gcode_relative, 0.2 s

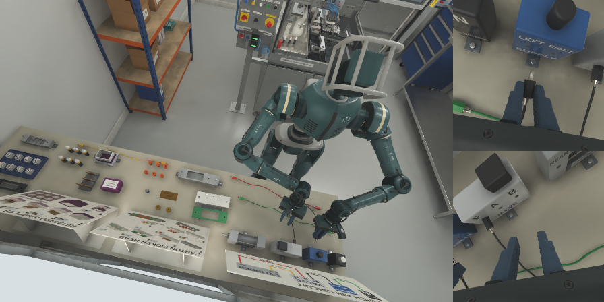R 527 -86 109, 43 -3 -90, -34 -93 -13, 27. L 553 90 63, 42 -8 -90, 0 -100 9, 15. Base. Camera 813 -429 1099, -52 0 -85, -18 98 10

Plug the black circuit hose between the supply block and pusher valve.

T1 G91 G1 X-36.5 Y-45.6 Z7.2 A-0.8 B0.7 C-14.5 S26.6
T2 G91 G1 X11.3 Y-14.5 Z-7.1 A-0.7 B0.1 C0.1 S0.0
